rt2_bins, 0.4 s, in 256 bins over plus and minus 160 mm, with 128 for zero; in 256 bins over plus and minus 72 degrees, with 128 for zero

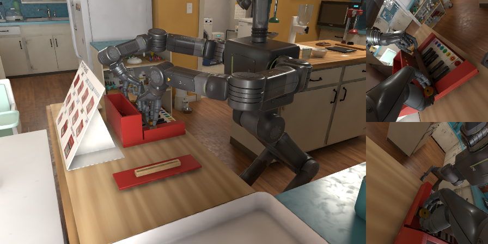R 481 -260 955, 10 13 -99, -99 10 -9, 25, tips 15 26 124, 23 66 126, 6 67 125, -10 40 66, -22 39 59. L 482 -24 954, 14 9 -99, 0 100 9, 26, tips 16 -26 124, 24 -68 125, 7 -67 125, -10 -41 66, -21 -39 59. Base. Camera 835 928 1416, -41 -81 -42, -89 45 1

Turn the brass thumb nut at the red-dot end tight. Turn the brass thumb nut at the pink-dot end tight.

0 128 128 127 128 128 85 255 130 149 119 127 118 124 128 118 124 128 128 126 129 128 127 129 128 128 128 128 85 228 129 118 125 128 132 127 128 132 126 128 128 127 128 128 128 128 128 128
